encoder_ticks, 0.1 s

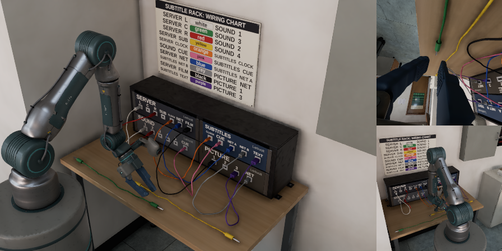R joints 12 45 136 79 -43 15, 363 -242 78, -4 -68 -73, 96 -22 16, 24. Torso joints 232. Base. Camera -738 -980 1170, 76 40 -52, 46 -89 -1
2186,2562,3597,2952,1557,2223,24,232,0,0,2048

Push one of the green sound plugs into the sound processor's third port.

2170,2607,3580,2946,1509,2248,24,232,0,0,2048
